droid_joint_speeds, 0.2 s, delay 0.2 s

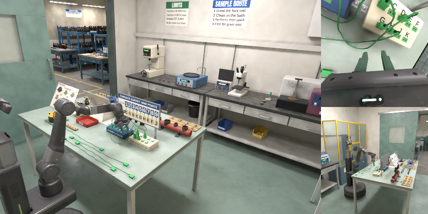R joints 4 29 68 -12 69 -33, 625 -145 138, 23 -21 -95, 49 -82 30, 34. Torso joints 250. Base. Camera -378 -1280 948, 73 58 -36, 63 -77 4

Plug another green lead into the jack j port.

[-0.41, -0.05, 0.38, -0.57, 0.25, -0.17, 0.69, 0.000, 0.000, 0.000, 0.00]
